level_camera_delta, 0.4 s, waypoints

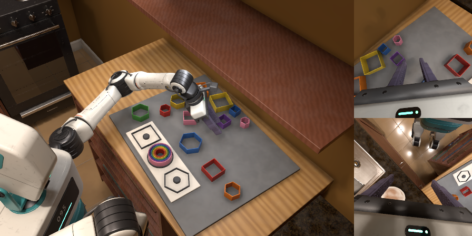R -94 738 207, 0 100 0, 21 0 98, 128. L 145 935 778, 51 86 -1, 0 -1 -100, 44. Base. Camera 1911, 0 75 66, 100 0 0

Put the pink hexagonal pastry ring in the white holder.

R500500500500500500500 L616507556501457499500 B500500500
